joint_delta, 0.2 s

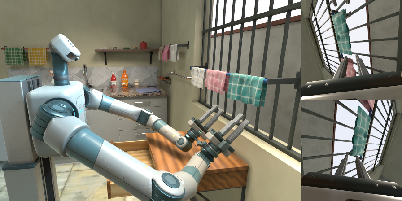R joints 64 32 -83 84 -75 -72 33, 824 -193 1101, 71 -1 71, -71 1 71, 31. L joints 66 12 -88 74 -72 -79 26, 819 13 1088, 71 0 70, 70 0 -71, 32. Torso joints 637. Base. Camera 307 -906 1372, 16 96 -23, 99 -16 -1

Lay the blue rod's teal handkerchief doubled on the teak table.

R502500499501503500499500 L502500501499501502500500 B500500500
